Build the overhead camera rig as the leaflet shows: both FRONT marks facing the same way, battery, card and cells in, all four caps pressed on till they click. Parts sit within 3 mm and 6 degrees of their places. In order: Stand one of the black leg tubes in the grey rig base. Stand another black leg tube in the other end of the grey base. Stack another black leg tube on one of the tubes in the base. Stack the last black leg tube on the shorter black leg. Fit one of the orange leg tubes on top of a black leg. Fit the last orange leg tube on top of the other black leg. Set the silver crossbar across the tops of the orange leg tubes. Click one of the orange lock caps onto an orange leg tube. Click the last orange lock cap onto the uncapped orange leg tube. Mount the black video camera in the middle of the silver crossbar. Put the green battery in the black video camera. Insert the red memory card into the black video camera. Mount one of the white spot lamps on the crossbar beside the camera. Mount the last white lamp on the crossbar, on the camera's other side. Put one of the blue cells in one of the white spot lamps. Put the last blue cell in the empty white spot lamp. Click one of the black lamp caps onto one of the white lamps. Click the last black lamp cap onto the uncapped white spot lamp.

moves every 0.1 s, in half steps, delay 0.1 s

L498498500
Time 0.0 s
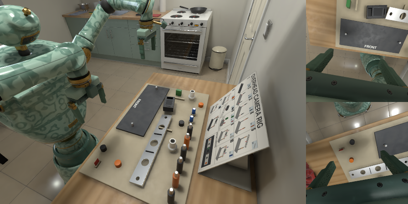C540 R439603361500600501544499590110e394547305 L492586451499600500455500411110e439533501

B501502500
R498498500 B504507501
B509514503
B513521504
L505504503 B516527505
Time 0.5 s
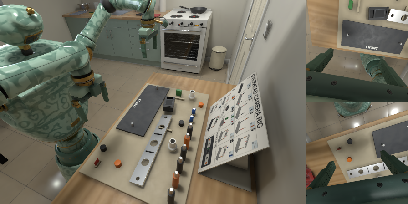C540 R445603365500600501544499590110e400547309 L496586455499600500456500410110e444533504

B519533506
B522537507
R500500502 B524540507
B525541507
B525542508
